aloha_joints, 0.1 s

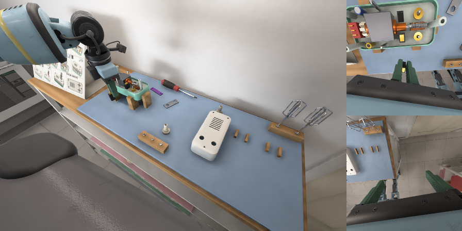R joints 153 62 -91 103 -64 115 -133, 417 -350 298, 0 0 -100, 0 -100 0, 110. L joints 146 71 -115 108 -80 90 10, 458 408 110, 1 0 -100, -41 -91 0, 11. Torso joints 404. Base. Head 25 48. Camera 186 34 427, 61 28 -74, 42 -91 0
[2.554, 1.240, -2.001, 1.878, -1.402, 1.573, 0.180, 0.10, 2.671, 1.080, -1.592, 1.804, -1.123, 2.011, -2.319, 1.00, 0.404, 0.000, 0.000, 0.000, 0.437, 0.838]

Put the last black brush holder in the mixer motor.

[2.616, 1.135, -2.003, 1.738, -1.327, 1.622, 0.205, 0.08, 2.672, 1.079, -1.591, 1.802, -1.122, 2.012, -2.319, 1.00, 0.404, 0.000, 0.000, 0.000, 0.434, 0.838]
